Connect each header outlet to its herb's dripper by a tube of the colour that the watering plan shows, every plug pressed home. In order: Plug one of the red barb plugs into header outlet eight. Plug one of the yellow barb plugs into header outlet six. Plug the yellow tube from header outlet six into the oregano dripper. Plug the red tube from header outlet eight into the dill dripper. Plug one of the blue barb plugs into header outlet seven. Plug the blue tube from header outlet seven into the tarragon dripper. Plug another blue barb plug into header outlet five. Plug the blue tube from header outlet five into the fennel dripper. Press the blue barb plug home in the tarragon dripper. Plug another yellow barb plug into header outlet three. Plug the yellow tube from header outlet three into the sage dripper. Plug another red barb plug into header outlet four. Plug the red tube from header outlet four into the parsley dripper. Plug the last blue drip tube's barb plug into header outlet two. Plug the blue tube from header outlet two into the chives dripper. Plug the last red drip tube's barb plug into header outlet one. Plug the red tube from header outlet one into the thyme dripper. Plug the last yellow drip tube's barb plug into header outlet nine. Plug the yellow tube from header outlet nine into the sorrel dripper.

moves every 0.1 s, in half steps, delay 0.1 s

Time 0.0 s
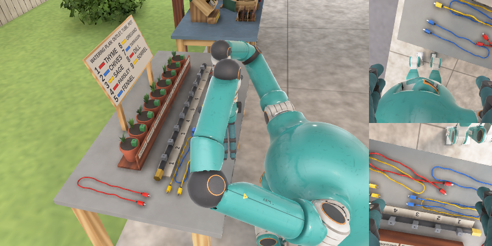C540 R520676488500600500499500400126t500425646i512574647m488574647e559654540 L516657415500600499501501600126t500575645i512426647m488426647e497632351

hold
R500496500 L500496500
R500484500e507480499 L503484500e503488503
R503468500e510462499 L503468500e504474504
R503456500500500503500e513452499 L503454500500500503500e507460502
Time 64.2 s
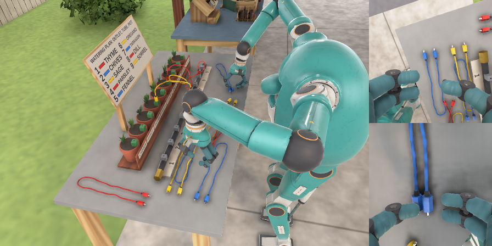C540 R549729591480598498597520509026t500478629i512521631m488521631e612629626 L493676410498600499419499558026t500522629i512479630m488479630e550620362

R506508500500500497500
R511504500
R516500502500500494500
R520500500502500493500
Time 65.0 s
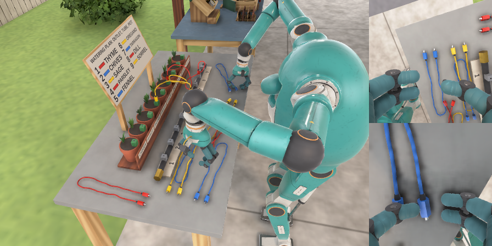C540 R555731592487599499599513510026t500478629i512521631m488521631e613629626 L493676410498600499419499558026t500522629i512479630m488479630e550620362

R506500500
hold
hold
hold
R494504500500488503500
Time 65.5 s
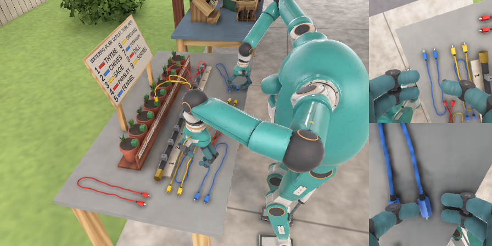C540 R556731592488599499599512509026t500478629i512521631m488521631e613629626 L493676410498600499419499558026t500522629i512479630m488479630e550620362

R489506503498480504500
R489506503498480504500e493498498
R491504503500482503500
R494502500500490503500
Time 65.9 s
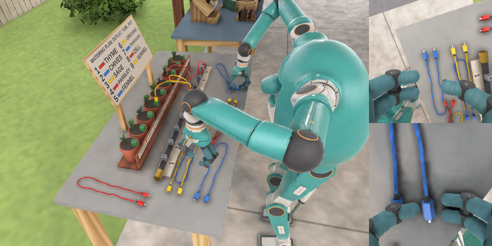C540 R553732592486599497597515521026t500478629i512521630m488521631e612628626 L493676410498600499419499558026t500522629i512479630m488479630e550619362

hold
hold
Rt500504500i500496500m500496500
hold
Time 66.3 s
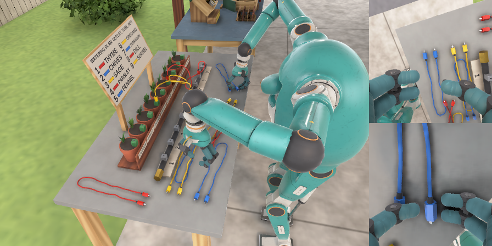C540 R553732592485599496596515524026t500478629i512521630m488521630e612629626 L493676410498600499419499558026t500522629i512479630m488479630e550619362

Rt500504500i500496500m500495500
Rt500503500i500496500m500495500
Rt500503500i500496500m500495500
Rt500503500i500496500m500495500
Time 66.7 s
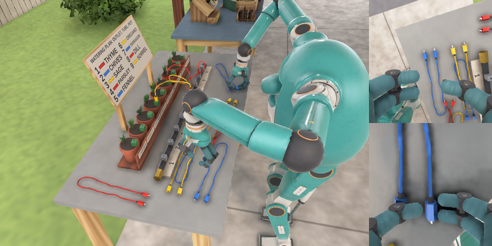C540 R553732592485599496596516524016t500482629i512516630m488515630e612629626 L493676410498600499419499558026t500522629i512479630m488479630e550619362

Rt500503500i500496500m500495500
Rt500504500i500496500m500495500
Rt500499500i500496500m500501500
Ri500496500m500501500
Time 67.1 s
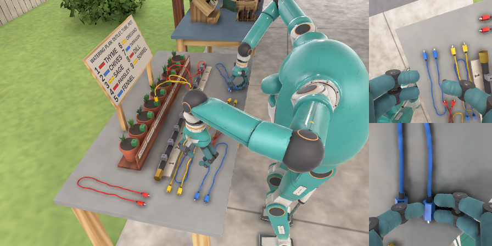C540 R553732592485599496596516524009t500485630i512512630m488511631e613629626 L493676410498600499419499558026t500522629i512479630m488479630e550619362

Rt500500499i500500501m500499500
Rt500505498i500499499m500496498
Rm500496499
hold
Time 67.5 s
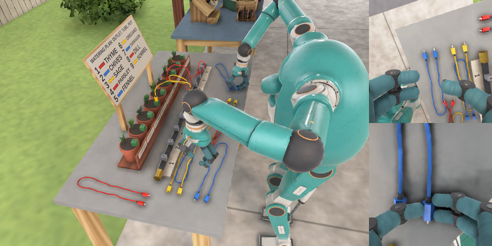C540 R553732592485599496596516524009t500485629i512510630m488511630e612629626 L493676410498600499419499558026t500522629i512479630m488479630e550619362

Ri500498499m500496499
Rt500504498m500496498
Rt500505498i500497499m500495498
R500498500t500506498
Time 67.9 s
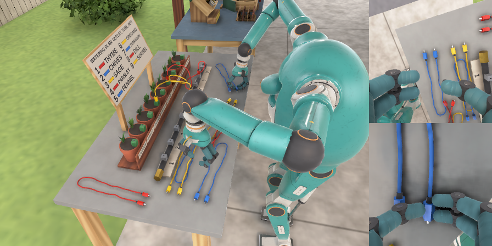C540 R553732592485599496596515524008t500485629i512510630m488510631e612629626 L493676410498600499419499558026t500522629i512479630m488479630e550619362

R497484500498500504500t500506497i500496498m500494497
R492464500496498510500t500507497
R480446502494496522500t500508496i500495498m500493497
R466438505489496538500m500493497
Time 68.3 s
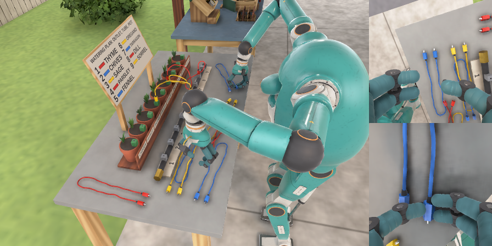C540 R552727592480598494595521524007t500486630i512509630m488510630e619625625 L493676410498600499419499558026t500522629i512479630m488479630e550619362

R453438506487492553500t500509495m500492497
R445442506490488562500i500494497m500492496
R456460503496490551500t500510494
R470478501502492534500m500491495
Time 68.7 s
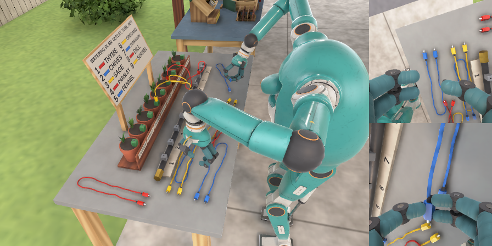C540 R541714593445582485577557527007t500486630i512509630m488510631e630622623 L493676410498600499419499558026t500522629i512479630m488479630e550619362

R476486501507494524500t500511493i500493496
R477488502508494523500m500490495
R479490501507494524500
R477490502507494524500t500512492i500492496
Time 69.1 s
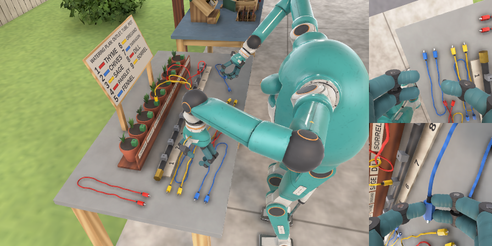C540 R535710593431570485563570533007t500486630i512509630m488510631e630623624 L493676410498600499419499558026t500522629i512479630m488479630e550619362

R472490502516494526500
R460486502529492533500t500513491i500492495m500489494
R453484500537490539500e474536511
R448484500549492542500t500514490i500491495m500488494e467552515
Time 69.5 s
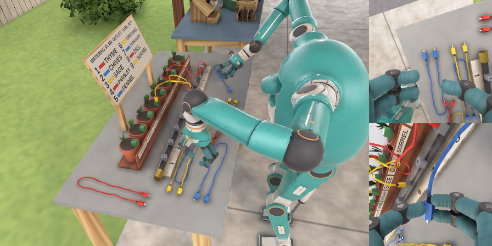C540 R527707594417555490545576548006t500486630i512509630m488510631e626627625 L493676410498600499419499558026t500522629i512479630m488479630e550620362

R442484500567494544500e449566513
R438484499582498543500t500515489i500490494m500488493
R441492499590504536500
R448510500586510529500
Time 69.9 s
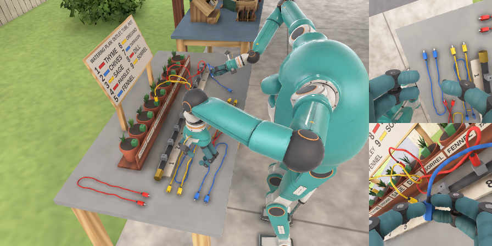C540 R514703594404527509522550584006t500486630i512509630m488510631e613643627 L493676410498600499419499558026t500522629i512479630m488479630e550620362

R456524503574512523500t500516488m500487493
R463536505559512516500
R467536506539508509500t500517487i500489493m500486492
R469528508524506505500
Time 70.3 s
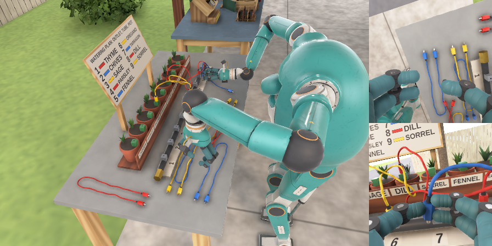C540 R505708595403503525525507597006t500486630i512509630m488510631e600660624 L493676410498600499419499558026t500522629i512479630m488479630e550620362

R467516509t500518486i500488493m500485491
R466506511503502500500
R466502511
R470500509
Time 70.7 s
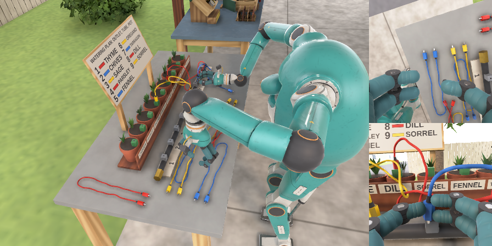C540 R498711597404500527527500596006t500486630i512509630m488510631e595664622 L493676410498600499419499558026t500522629i512479630m488479630e550620362

R477498505
R487500504
R496500501t500520486i500485491m500483490
hold
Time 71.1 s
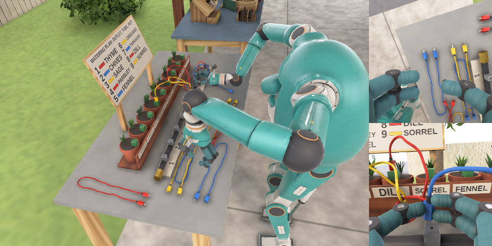C540 R493711598404500527527500596006t500486630i512509630m488510631e594664621 L493676410498600499419499558026t500522629i512479630m488479630e550620362

hold
hold
R501502501504500499500
R504502502507500499500
R504502502510500499500e494494500
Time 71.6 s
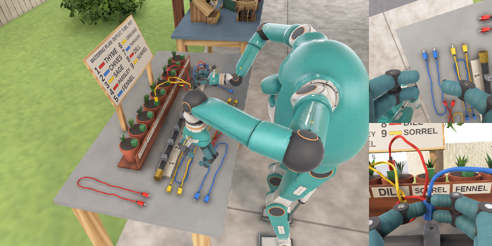C540 R494711598404500527527498596006t500486631i512508630m488510631e594664621 L493676410498600499419499558026t500522629i512479630m488479630e550620362

R504504502510500499500
R501508501
R503514500
R501518499
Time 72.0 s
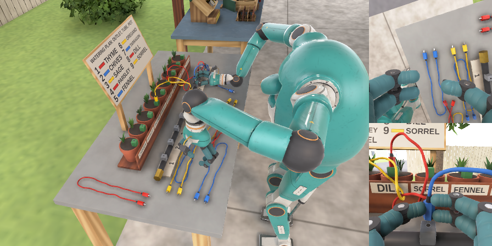C540 R494712599404499527527493596006t500486631i512508630m488510631e593664621 L493676410498600499419499558026t500522629i512479630m488479630e550620362

R500522500
R500528500
R501532499
R500528500
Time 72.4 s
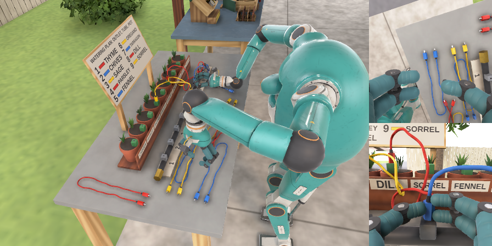C540 R494715598404498527527493596006t500486631i512508631m488510631e592667620 L493676410498600499419499558026t500522629i512479630m488479630e550620362

R501526501
R501518501
R501508501
hold
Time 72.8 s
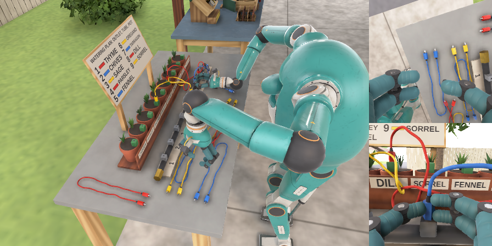C540 R494715598404498527527493596006t500486631i512508631m488510631e592666620 L493676410499600499419499558026t500522629i512479630m488479630e550620362

R500506500
hold
hold
R499500501500500500500
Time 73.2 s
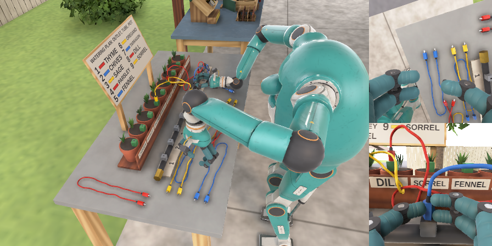C540 R494715598404499527527493596006t500486631i512508631m488510631e592666620 L493676410498600499419499558026t500522629i512479630m488479630e550620362

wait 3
Rt500520485m500482490
Rt500516489i500490493m500487492
Rt500504496i500501497m500499497
Rt500494499i500511500m500509500
Rt500491500i500513500m500512500
